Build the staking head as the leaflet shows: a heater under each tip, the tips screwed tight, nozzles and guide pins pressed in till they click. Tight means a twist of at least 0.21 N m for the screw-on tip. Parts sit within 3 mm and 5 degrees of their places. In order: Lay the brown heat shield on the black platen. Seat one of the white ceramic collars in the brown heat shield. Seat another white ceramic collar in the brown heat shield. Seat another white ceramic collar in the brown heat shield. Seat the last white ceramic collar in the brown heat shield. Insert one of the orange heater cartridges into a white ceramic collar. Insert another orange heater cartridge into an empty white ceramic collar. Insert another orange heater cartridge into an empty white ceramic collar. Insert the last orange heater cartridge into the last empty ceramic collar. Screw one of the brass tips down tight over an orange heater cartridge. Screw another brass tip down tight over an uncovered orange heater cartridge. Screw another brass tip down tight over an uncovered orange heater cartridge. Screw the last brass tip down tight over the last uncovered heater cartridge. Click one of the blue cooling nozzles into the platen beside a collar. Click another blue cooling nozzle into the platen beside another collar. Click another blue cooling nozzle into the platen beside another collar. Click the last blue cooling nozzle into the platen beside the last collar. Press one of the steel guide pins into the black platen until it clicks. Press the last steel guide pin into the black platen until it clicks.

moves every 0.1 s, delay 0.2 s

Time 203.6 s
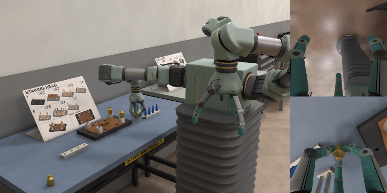C517 R485662680500600500402500518021t500482645i517509645m485508645e451582622 L556584448500600500401500515142t500582647i571459647m429459647e624541457

R483461481499432500500
R479465477500430500500t500517491e502457464
R476470473500429500500t500517491m523488486e505457461
R473475470500429500500t500518491i476486484m523488485e507458458
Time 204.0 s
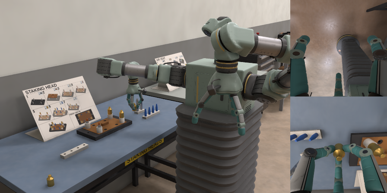C517 R481650676500600500409500460020t500482645i517510645m485508645e451573616 L556584448500600500401500515142t500582647i571459647m429459647e624541457

R471480469500429500500e510460459
R470484468500429500500
R469488467500429500500
R469491466500430500500
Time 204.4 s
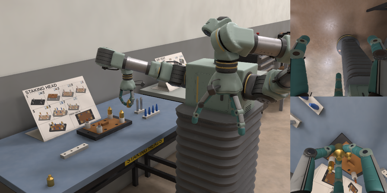C517 R471641664500600500476500403020t500482645i517510645m485508645e454556600 L556584448500600500401500515142t500582647i571459647m429459647e624540457

R469493466500430500500
R469495466500430500500
R469497466500429500500
R468498466500429500500
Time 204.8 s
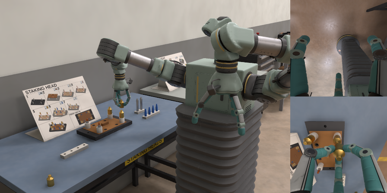C517 R462639654501600500545500410020t500482645i517510645m485508645e458549592 L556584448500600500401500515142t500582647i571459647m429459647e624540457

R468500466499429501500t500517491m522489486e517475488
R468501466499430501500e516476493
R469502466499430501500e514479497
R469502466500430501500e511483499
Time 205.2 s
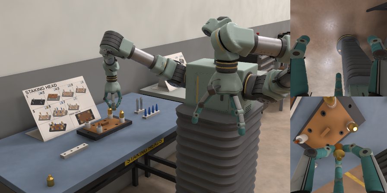C517 R451639641500600500598500481020t500482645i517510645m485508645e465538586 L556584448500600500401500515142t500582647i571459647m429459647e624541457

R469504466500430501500e509487502
R469507467500430501500e505491506
R474512472500441501500e500498508
R483518481500461500500e495505508
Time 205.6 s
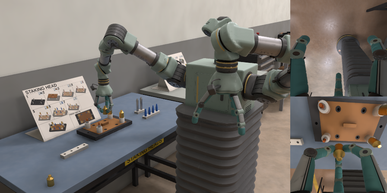C517 R440641629500600500582500557020t500482645i517510645m485508645e469533587 L556584448500600500401500515142t500582647i571459647m429459647e624541457

R491518490500480500500e493509506
R497512496500492500500e494508503
Re497504500
hold
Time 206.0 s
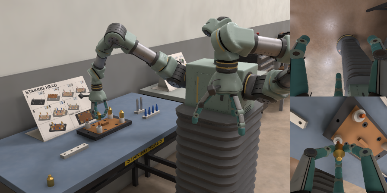C517 R435646623500600500549500587020t500482645i517510645m485508645e467535590 L556584448500600500401500515142t500582647i571459647m429459647e625541457

hold
hold
hold
R502498501
R503498501
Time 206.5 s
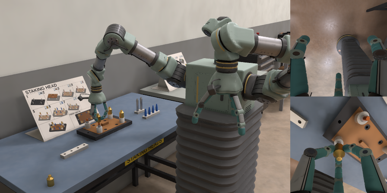C517 R434647622500600500548500588020t500482645i517510645m485508645e467535590 L556584448500600500401500515142t500582647i571459647m429459647e625540457

R504499501
R503501500m523490486
R502503500
R502504500
R501505500
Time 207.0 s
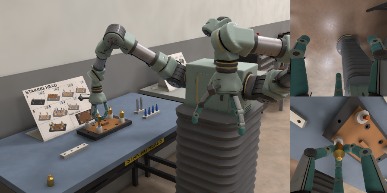C517 R435648623500600500548500588020t500482645i517510645m485509645e467535590 L556584448500600500401500515142t500582647i571459647m429459647e624540457

R501505500
R501505500
R502504500
R502504500
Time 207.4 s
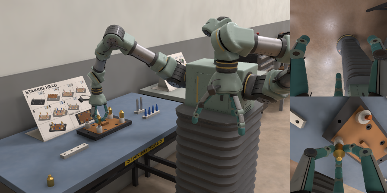C517 R435650623500600500548500587020t500482645i517510645m485509645e466536591 L556584448500600500401500515142t500582647i571459647m429459647e624540457

R502504501
R502505501
R501505500
R501505500
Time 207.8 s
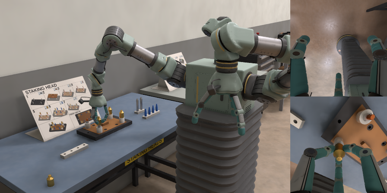C517 R435652623500600500548500588020t500482645i517510645m485509645e465537592 L556584448500600500401500515142t500582647i571459647m429459647e624540457

R501498500i475485483
hold
hold
hold
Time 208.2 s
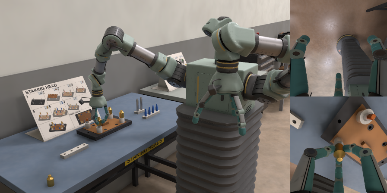C517 R435652623500600500548500588020t500483645i517510645m485509645e464538592 L556584448500600500401500515142t500582647i571459647m429459647e624540457

hold
hold
Rt500517491i474485482m523489485
R502498500
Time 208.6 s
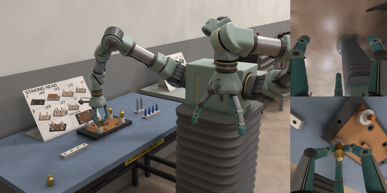C517 R435653623500600500548500588020t500483645i517510645m485509645e464537592 L556584448500600500401500515142t500582647i571459647m429459647e624540457

R502499500
hold
hold
hold
R501499500
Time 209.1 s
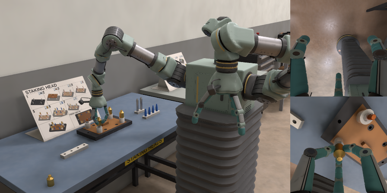C517 R435653623500600500548500588020t500483645i517510645m485509645e464537592 L556584448500600500401500515142t500582647i571459647m429459647e625540457

hold
R501500500
hold
Ri473485481m524488485
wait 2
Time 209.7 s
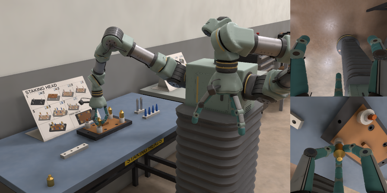C517 R435653623500600500548500588020t500483645i517510645m485509645e464538592 L556584448500600500401500515142t500582647i571459647m429459647e624540457

R502498500500509500500t501519490i472484480m525488484
R502499500500527500500t501519490i472484479
R501499500500543501500t501519490m526488483
R501499500500552501500t501519490
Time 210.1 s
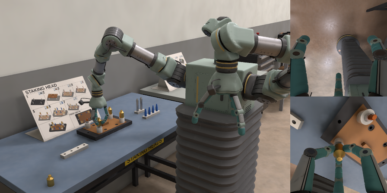C517 R435653623500600500550500587020t500483645i517510645m485509645e464538592 L556584448500600500401500515142t500582647i571459647m429459647e624540457

R501498500500555501500
R501499500500556500500
R500499500500557500500
R500499501500557500500
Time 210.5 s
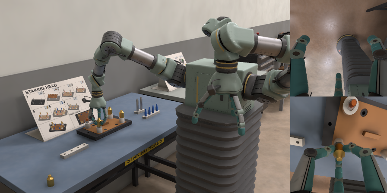C517 R435654622499600500590500543020t500483645i517510645m485509645e463545581 L556584448500600500401500515142t500582647i571459647m429459647e624540457

R500499501500557501500
R501498501500556501500
R501499501500556501500
R501499501500556500500
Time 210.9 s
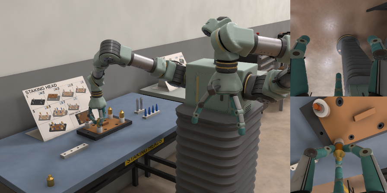C517 R434654622500600500599500487020t500482645i517509645m485509645e462551575 L556584448500600500401500515142t500582647i571459647m429459647e625540457

R501500502500557500500
R501500502500557500500
R501499502500557500500
R501499502500557500500
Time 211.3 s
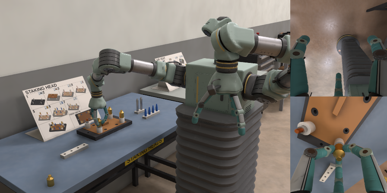C517 R434654623500600501566501425020t500482645i517509645m485509645e461562567 L556584448500600500401500515142t500582647i571459647m429459647e625540457

R502500502500557500500
R502500502500557501500
R502500502500557501500
R502499502500557501500
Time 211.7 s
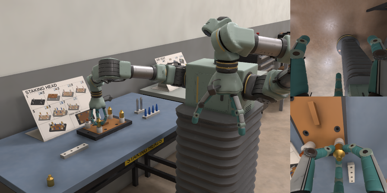C517 R434654623500600501515501401020t500483645i517509645m486509645e461569564 L556584448500600500401500515142t500582647i571459647m429459647e625540457

R502499502500557500500
R502500502499557500500t501519490i471485480m525487484
R503500501500556500500
R503499501500556500500
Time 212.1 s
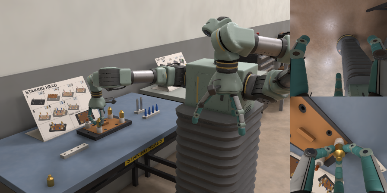C517 R434654623500600501452501412020t500483645i517510645m486509645e461577561 L556584448500600500401500515142t500582647i571459647m429459647e625540457

R503499501500557500500
R502500501500557500500
R502499501500557501500
R503499501500557501500
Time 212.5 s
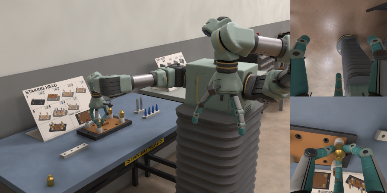C517 R435654623500600500406501466020t500483645i517510645m486509645e461587560 L556584448500600500401500515142t500582647i571459647m429459647e625540457

R503499501500557501500
R502500500499557500500
R502500500499557500500
R502499500499557500500
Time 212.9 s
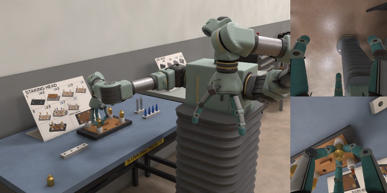C517 R435654623500600500403500522020t500483645i517510645m486509645e462594559 L556584448500600500401500515142t500582647i571459647m429459647e625540457

R502499500500557500500
R502500500500556500500
R502500500500556500500
R502499500500557500500
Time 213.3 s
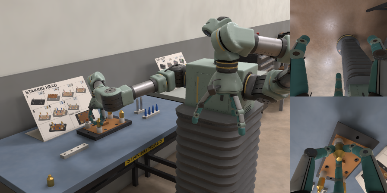C517 R435654623500600500436500577020t500483645i517510645m486509645e463602560 L556584448500600500401500515142t500582647i571459647m429459647e625540457

R502499500500557500500
R501499500500554500500
R501499500500539501500
hold
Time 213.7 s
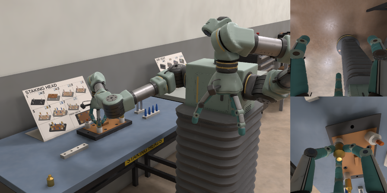C517 R435654623500600500503500600020t500483645i517510645m486509645e464612562 L556584448500600500401500515142t500582647i571459647m429459647e625540457

hold
R502499501499502500500
hold
hold
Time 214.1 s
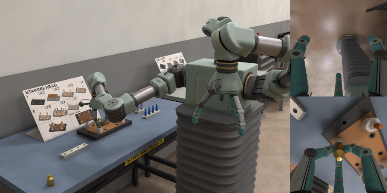C517 R435654623499600500528500596020t500483645i517510645m486509645e465614563 L556584448500600500401500515142t500582647i571459647m429459647e625540457

R502499501500500500500
R502500501500499500500t501510495i484492491m513493493
R501500501500496500500t500501500i499500500m501500500
R501500500500493500500t500499500i501501500m499501500
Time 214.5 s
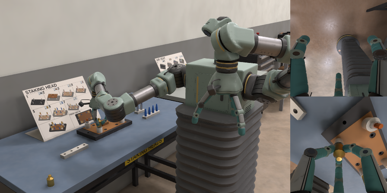C517 R435654623500600500529501596020t500482645i517510645m486509645e465614563 L556584448500600500401500515142t500582647i571459647m429459647e625540457

R501500500500491500500t500498500i502501500m498502500
R501500500500479500500t500497500i502501500m497502500
R501499501500459500500t500492500i507504500m491505500
R500499501501440500500t500491501i508505501m491505501e497476492
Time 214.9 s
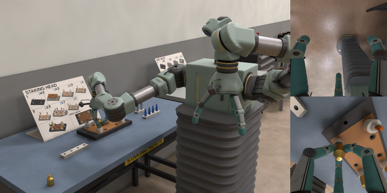C517 R435654623500600500521500598025t500480646i520511645m483510645e465614563 L556584448500600500401500515142t500582647i571459647m429459647e625540457

R500498501501429500500t500493501i505503501
R500498500501425500500m496502501
R500498500500423500500t500498500
R500498501500423500500
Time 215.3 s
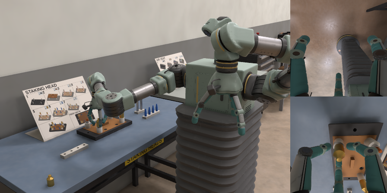C517 R435655623500600500458500591043t500471647i526515646m475515646e464607561 L556584448500600500401500515142t500582647i571459647m429459647e625540457

R500499501500423500500
R500498501500423500500e498468496
R501498501500423500500
R501498500500423500500
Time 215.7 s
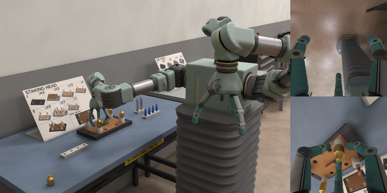C517 R435655623500600500401500515045t500469646i526515646m474515647e462595559 L556584448500600500401500515142t500582647i571459647m429459647e625540457

R501498500500424500500
R501499500500424500500
R501499501500423500500e500469502
R501499500500423500500
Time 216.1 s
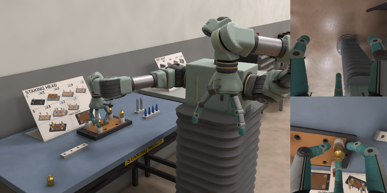C517 R435655623500600500425500434045t500469646i526515646m474515647e461584560 L556584448500600500401500515142t500582647i571459647m429459647e625540457

R501498500500423501500
R501498501500423501500
R502498501500424500500
R501498500501424500500t500505500i496498500m504498500e501470511
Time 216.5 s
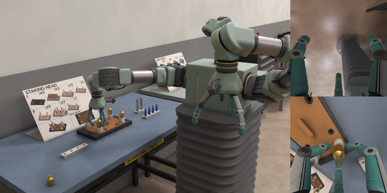C517 R435655623500600499503499400045t500469646i526515646m474515647e461574563 L556584448500600500401500515142t500582647i571459647m429459647e625540457

R501498500501423500500
R501498500500423500500t500502499i497499499m503498499
R502499500500423500500t500509497i488493495m512493495
R501499500500423500500t500503499i496497498m505497498
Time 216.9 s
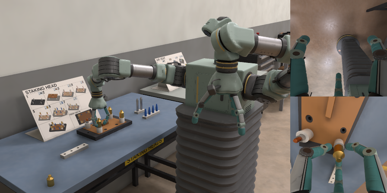C517 R435655623500600500571500430038t500473646i523514646m477514647e461566566 L556584448500600500401500515142t500582647i571459647m429459647e625540457

R501499500500423500500t500507498i491495497m509494497
R501498501500423500500t500500502i505503503m496503502
R501498501500423500500t500500502e504469528
R501498501500438500500t500501500i498497499m504499499
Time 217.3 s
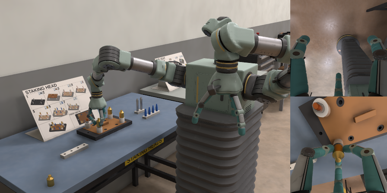C517 R435655623501600500598499521025t500479645i517511644m482509645e461553574 L556584448500600500401500515142t500582647i571459647m429459647e625540457

R501499500500464500500t500511494i484490491m517490491
R501499500500488500500t500520489i474484483m527484483
R501498500500503501500t500517491i480489488m523487486
R501498500500519501500t500512494i487492493m517491491
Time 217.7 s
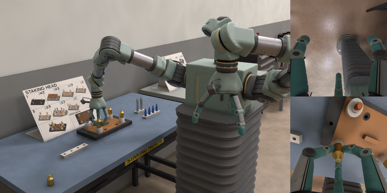C517 R435655623501600500574499567022t500480645i515509643m483509644e462547580 L556584448500600500401500515142t500582647i571459647m429459647e625540457

R501498500500541501500m516490491
R501498500500560500500i486491492m516489490
R501498500500572500500t500514493i484490491m518488489
R501498500500576500500t500515492i482489489m519487487
